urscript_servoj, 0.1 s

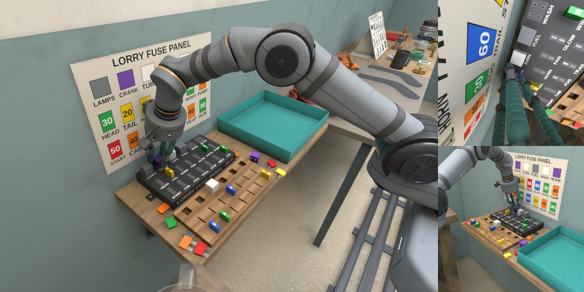R joints -10 -11 55 63 -22 52 42, 754 204 59, 32 1 -95, -45 -88 -16, 33. Torso joints 725. Base. Camera 265 519 542, 50 -62 -61, -76 -65 3
servoj([-0.1764, -0.1950, 0.9636, 1.1007, -0.3908, 0.9023, 0.7284])
rq_move(190)
set_torso([0.725])
set_base([0.000, 0.000, 0.0000])

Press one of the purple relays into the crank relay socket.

servoj([-0.1795, -0.1877, 0.9626, 1.0716, -0.3919, 0.9566, 0.6946])
rq_move(205)
set_base([0.000, 0.000, -0.0001])
